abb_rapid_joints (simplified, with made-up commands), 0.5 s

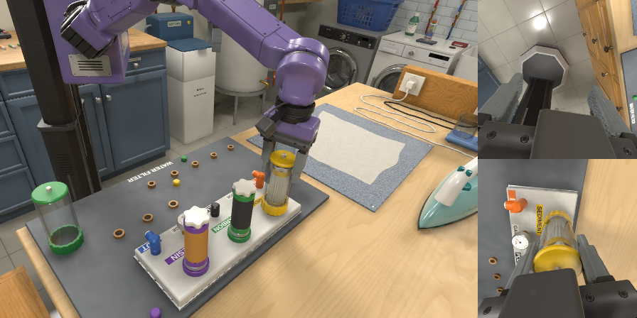R joints 133 30 -39 59 36 -82 -76, 468 -655 151, 0 0 -100, 75 -66 -1, 55. L joints 126 5 77 87 95 101 -136, 417 -75 247, 0 0 -100, 0 -100 0, 94. Torso joints 751. Base. Camera 244 -1114 509, 23 79 -56, 97 -22 8
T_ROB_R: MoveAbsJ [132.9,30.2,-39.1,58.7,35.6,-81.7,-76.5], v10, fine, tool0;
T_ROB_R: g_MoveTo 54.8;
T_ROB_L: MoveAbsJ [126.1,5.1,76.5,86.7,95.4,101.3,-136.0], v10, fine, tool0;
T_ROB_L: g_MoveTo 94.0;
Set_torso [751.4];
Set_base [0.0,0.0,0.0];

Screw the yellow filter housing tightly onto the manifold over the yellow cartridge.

T_ROB_R: MoveAbsJ [127.6,25.0,-47.8,58.8,49.9,-83.7,-9.2], v80, fine, tool0;
T_ROB_R: g_MoveTo 46.8;
T_ROB_L: MoveAbsJ [126.2,5.0,76.5,86.5,95.4,101.4,-136.2], v10, fine, tool0;
Set_torso [750.3];
